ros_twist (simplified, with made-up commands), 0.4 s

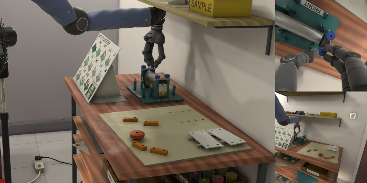R 986 -465 904, 1 5 -100, 29 96 5, 13, tips 0 -18 175, 15 18 177, -15 17 177. Base. Camera -1007 -1558 1464, 82 49 -30, 52 -85 4

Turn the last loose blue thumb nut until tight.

twist: {linear: {x: -0.002, y: 0.000, z: -0.002}, angular: {x: 0.00, y: 0.00, z: -0.72}}
gripper: {position: 0.000}
thumb: {thumb_x: 0.000, thumb_y: 0.004, thumb_z: -0.001}
index: {index_x: 0.000, index_y: -0.005, index_z: -0.001}
middle: {middle_x: 0.000, middle_y: -0.005, middle_z: -0.001}
cmd_vel: {linear: {x: 0.000, y: 0.000}, angular: {z: 0.000}}
